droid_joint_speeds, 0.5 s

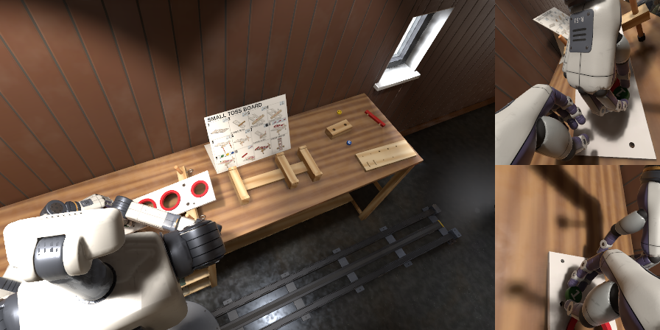R joints 22 10 -52 89 16 -72 -4, 461 0 81, -4 -30 -95, 61 75 -26, 17, tips 15 31 124, 24 62 125, 6 64 125, -10 43 56, -22 41 51. L joints 30 22 -45 66 87 -53 -66, 534 55 88, -4 -27 -96, -29 92 -25, 13, tips 15 -33 124, 21 -61 125, 4 -61 125, -12 -62 121, -27 -64 109. Torso joints 899. Base. Camera -196 -176 1362, 47 -27 -84, -42 -91 6

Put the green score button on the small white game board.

[-0.01, 0.00, 0.00, -0.03, -0.01, 0.04, 0.00, 0.97, 0.000, 0.000, 0.000, 0.000, 0.000, 0.000, 0.000, 0.000, 0.000, 0.000, 0.000, 0.000, 0.000, 0.000, 0.000, 0.07, -0.27, 0.06, -0.56, 0.15, -0.05, -0.51, 0.86, 0.000, 0.000, 0.000, 0.000, 0.000, 0.000, 0.000, 0.000, 0.000, 0.000, 0.000, 0.000, 0.000, 0.000, 0.000, 0.000, 0.000, 0.000, 0.000]
